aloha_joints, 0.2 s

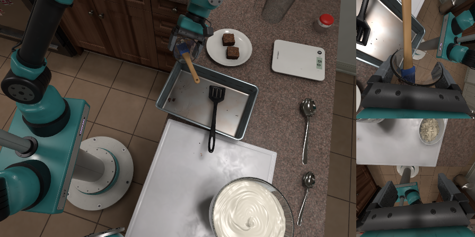R joints -14 14 87 -20 84 17, 551 -293 334, 0 0 -100, 0 -100 0, 94. L joints 9 30 78 17 92 93, 577 350 171, -28 -63 -73, -91 -6 40, 85. Camera 600 -145 812, -2 35 -94, 100 10 1
[0.163, 0.524, 1.363, 0.292, 1.603, 1.626, 0.90, -0.251, 0.250, 1.527, -0.341, 1.462, 0.305, 1.00]

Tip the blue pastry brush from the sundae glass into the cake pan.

[0.112, 0.498, 1.402, 0.342, 1.559, 1.674, 0.80, -0.251, 0.249, 1.527, -0.340, 1.462, 0.305, 1.00]
